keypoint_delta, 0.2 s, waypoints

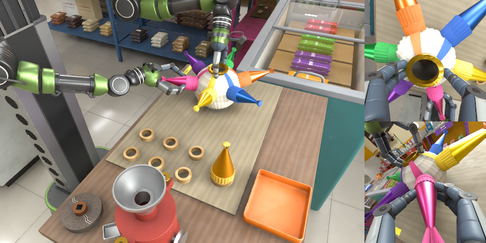R -18 568 817, 95 31 6, -10 47 -88, 33, tips 0 -23 144, 12 26 147, -12 27 146. L 118 522 828, 2 100 1, -29 2 -96, 69, tips 0 43 145, 12 -43 146, -12 -43 146. Base. Camera 688, -2 69 72, 100 3 0

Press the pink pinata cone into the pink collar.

R490496500508459572492537428t500453500i500537500m500536499 L504500503484499452508501544t500526499i500476500m500476499 B500500500
